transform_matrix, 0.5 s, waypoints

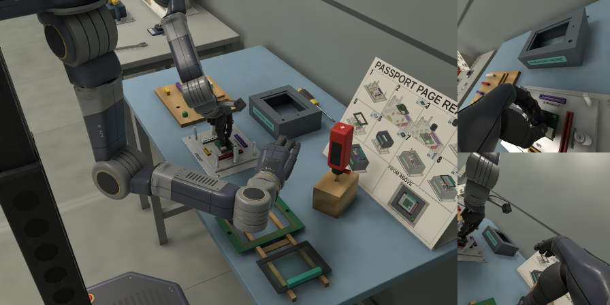R 422 -311 148, 48 48 -74, 53 52 67, 96, tips 15 -12 123, 21 106 124, 4 106 125, -13 107 122, -28 104 102. L 429 5 48, 0 1 -100, -70 -72 0, 19, tips 22 -28 124, 24 -64 126, 5 -61 125, -10 -43 56, -22 -42 51. Base. Camera -20 -1079 845, 32 74 -59, 90 -43 -6
right matrix: -0.704 0.526 0.477 0.422 0.710 0.520 0.475 -0.311 0.002 0.673 -0.739 0.148; gripper: 0.096; thumb: 0.015 -0.012 0.123; index: 0.021 0.106 0.124; middle: 0.004 0.106 0.125; ring: -0.013 0.107 0.122; little: -0.028 0.104 0.102
left matrix: 0.718 -0.696 -0.002 0.429 -0.696 -0.718 0.009 0.005 -0.007 -0.005 -1.000 0.048; gripper: 0.019; thumb: 0.022 -0.028 0.124; index: 0.024 -0.064 0.126; middle: 0.005 -0.061 0.125; ring: -0.010 -0.043 0.056; little: -0.022 -0.042 0.051
base: 0.000 0.000 0.000

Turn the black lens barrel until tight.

right matrix: -0.704 0.526 0.477 0.422 0.710 0.521 0.475 -0.311 0.001 0.673 -0.740 0.148
left matrix: 0.719 -0.695 0.006 0.430 -0.695 -0.719 0.002 0.004 0.003 -0.005 -1.000 0.067; gripper: 0.034; thumb: 0.017 -0.023 0.124; index: 0.024 -0.072 0.126; middle: 0.006 -0.071 0.125; ring: -0.010 -0.042 0.060; little: -0.022 -0.040 0.055
